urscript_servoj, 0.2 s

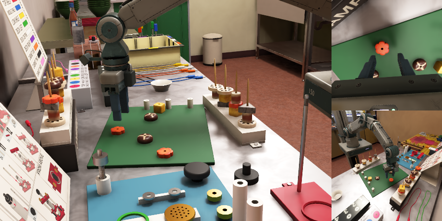R joints -8 61 -17 58 17 64 12, 734 5 65, -1 1 -100, -34 -94 0, 48. Torso joints 489. Base. Camera 690 975 422, -7 -93 -35, -99 10 -5
servoj([-0.1428, 1.0638, -0.3004, 1.0060, 0.2989, 1.1178, 0.2017])
rq_move(143)
set_torso([0.489])
set_base([0.000, 0.000, 0.0000])

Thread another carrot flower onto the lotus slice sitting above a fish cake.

servoj([-0.1391, 1.1139, -0.2978, 0.9185, 0.3011, 1.1445, 0.2252])
set_base([0.000, 0.000, -0.0002])
